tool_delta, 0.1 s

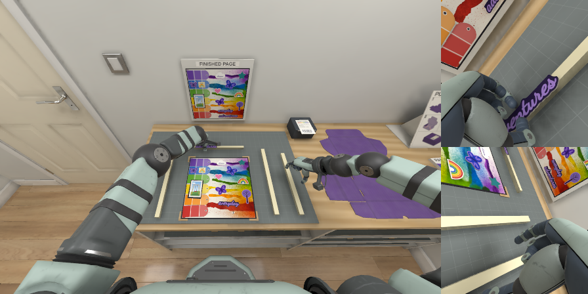R 312 581 340, 0 100 -1, -55 1 84, 48, tips 13 -2 104, 12 81 104, 5 37 62, -8 34 55. L -81 660 556, 1 100 -3, 1 -3 -100, 8, tips 14 -24 91, 15 -52 91, 5 -37 59, -8 -34 52. Base. Head 0 50. Camera 683, 0 77 64, 100 0 0

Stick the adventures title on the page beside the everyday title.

R500500500t500500500i500500500m500500500r500500500 L500500500500500500492t501491496i501508497m500500498r500500499 B500500500
